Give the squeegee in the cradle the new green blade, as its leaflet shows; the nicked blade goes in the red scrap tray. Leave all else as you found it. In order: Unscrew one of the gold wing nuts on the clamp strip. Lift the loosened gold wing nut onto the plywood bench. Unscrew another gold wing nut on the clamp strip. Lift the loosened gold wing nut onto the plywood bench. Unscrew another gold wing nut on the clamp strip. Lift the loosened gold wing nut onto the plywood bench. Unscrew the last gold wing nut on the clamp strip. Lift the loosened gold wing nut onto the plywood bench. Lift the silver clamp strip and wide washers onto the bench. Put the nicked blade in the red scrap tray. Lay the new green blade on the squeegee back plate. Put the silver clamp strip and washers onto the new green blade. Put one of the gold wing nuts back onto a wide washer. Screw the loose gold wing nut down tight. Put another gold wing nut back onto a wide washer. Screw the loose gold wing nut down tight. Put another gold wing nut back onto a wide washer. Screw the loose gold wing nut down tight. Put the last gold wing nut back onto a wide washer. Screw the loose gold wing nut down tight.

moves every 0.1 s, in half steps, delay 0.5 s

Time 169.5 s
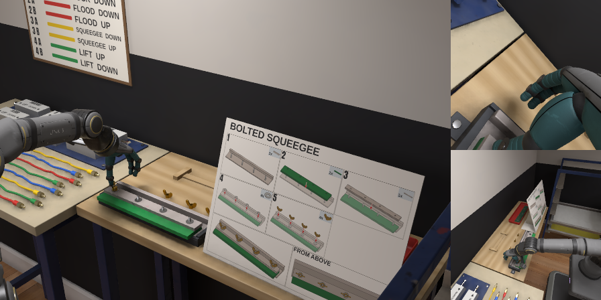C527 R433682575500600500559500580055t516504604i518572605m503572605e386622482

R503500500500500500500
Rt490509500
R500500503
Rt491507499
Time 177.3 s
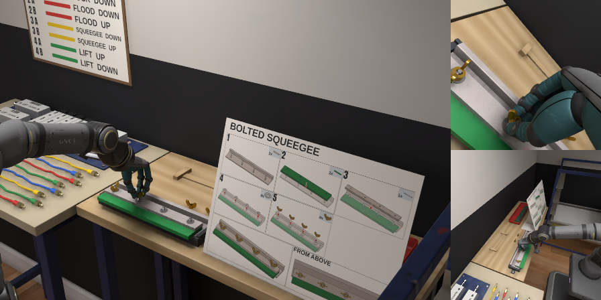C527 R445680554500600500559500580006t513527605i518547606m503545606e392613466

hold
Rt500508498i499497499
hold
Rt500506498i500498499m500498499
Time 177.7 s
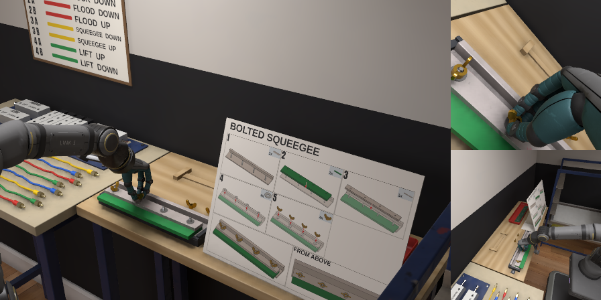C527 R445682554500600500559500580006t513527605i518546605m503545606e392613467

Rt500502500i500499500m500499500
R503502502t500499500i501501500m500501500
R507500505t500499500i500502500m500502500
R507500507t500498500i500503500m500503500
R507498507t500498500i500503500m500503500
R508498506t500497499i500507500m500507500
R510496507t500492499i500512500m500514500
R509496509t499486498i500516500m500517499
R509496509t499481498i500517500m500519499
R507498507i500513500
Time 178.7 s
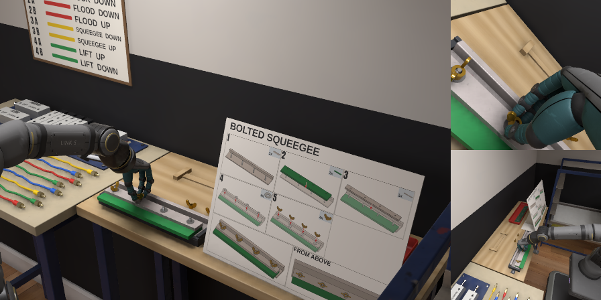C527 R446682555500600500559500580011t513523605i518548605m503546606e392614468

R507498507t500495500
R505496506t500503501m500503500
R498498513t500505501
R489498522
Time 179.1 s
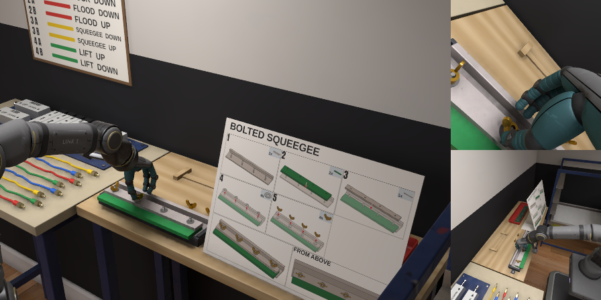C527 R447681556500600500559500580033t513514605i518560605m503559606e392614469

R494500530
R504500532
R519500528
R528500523t502504500
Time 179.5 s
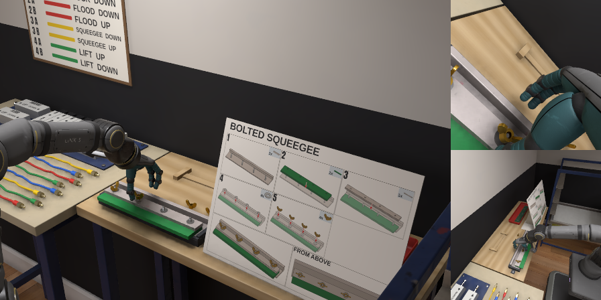C527 R448681557500600500559500580057t513502604i518572606m503572605e393615471

R533500509t502506501
R534500497t500507501
R530500485t499507500
R525500476t497506500
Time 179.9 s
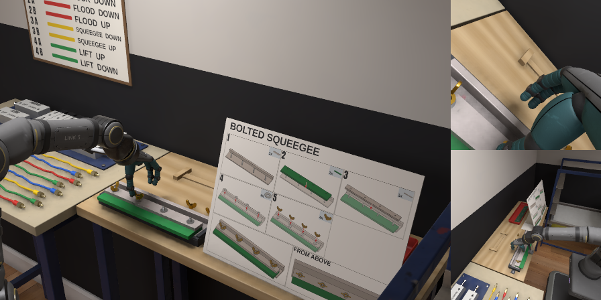C527 R447681562500600500559500580057t511503604i518572605m503572605e392617475

R515500469
R503500465t496501500
R490500469t496498500
R481500472t496496500
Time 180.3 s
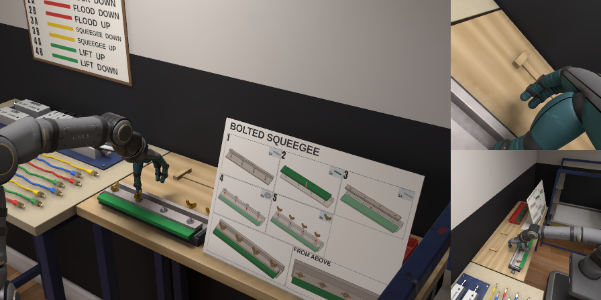C527 R452681564500600500559500580056t515504605i518572605m503572605e394619479

R474500481t497494500
R471500489t498493500
R469500502t500493500
R471500514t502493499
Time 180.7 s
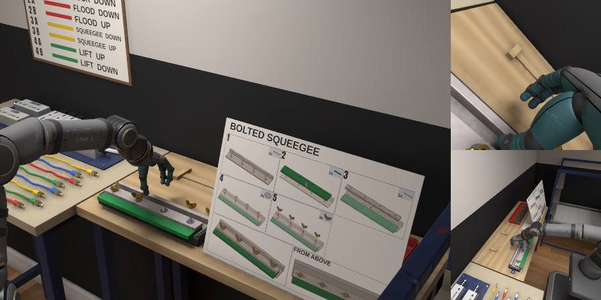C527 R454681559500600500560500580048t514512605i518572605m503572605e395616474

R478500524
R488500531t504495500
R501500533t505497500
R511500533t507499501
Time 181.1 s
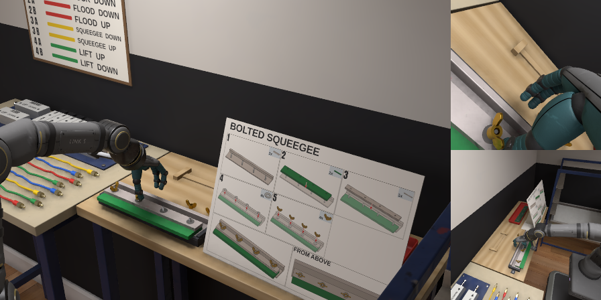C527 R450681556500600500559500580049t509510605i518572605m503572605e394615470

R522500528t507502501
R529498521t506505501
R533498512t504507500
R536500498t502509500
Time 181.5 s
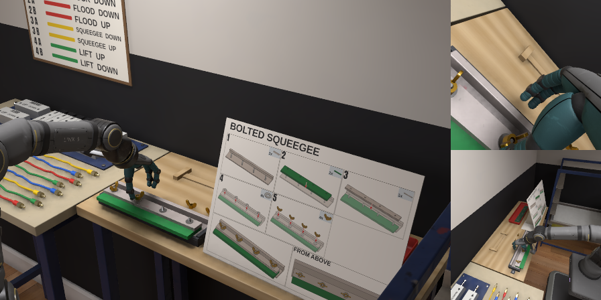C527 R446681559500600500559500581056t508503604i518572605m503572605e392615472

R529500486t499510500
R525500476t497508500
R515498469t495506500
R506500465t494504500
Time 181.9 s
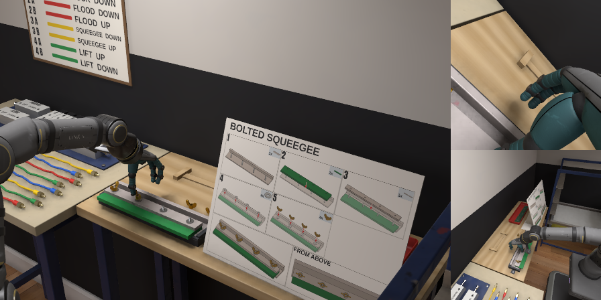C527 R449681564500600499559500581061t516499604i518572605m503572605e394618478

R494500467t493501500e490486473
R485500470t493498500
R475500480t494495500
R475500490t496493500
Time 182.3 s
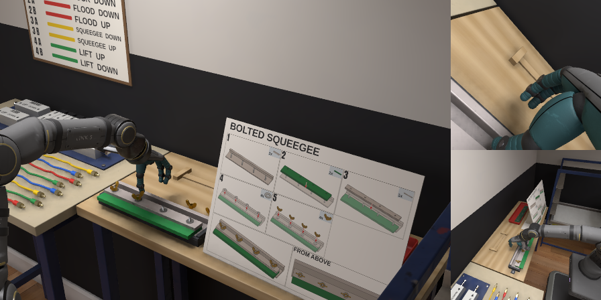C527 R453681563500600500559500580052t519507604i518572605m503572605e396618478

R497500508t498492501
R520500520t500492501
R526500519t502493500
Rt503498500
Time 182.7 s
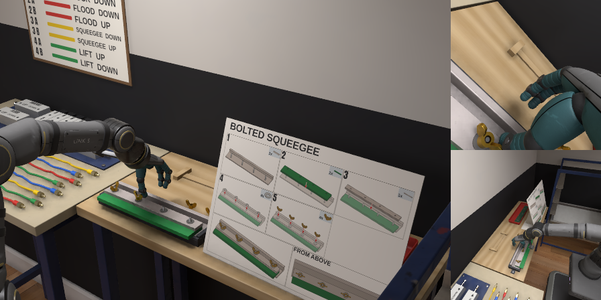C527 R453681557500600500560500580046t513514604i518572605m503572605e394616473

Rt503501500
hold
hold
R493500490t501501500
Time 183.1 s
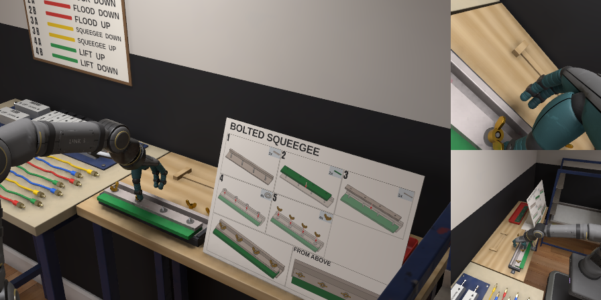C527 R451681558500600500559500580053t509507605i518572605m503572605e394616473

R481500482
R470500484
R467500494
R471500509
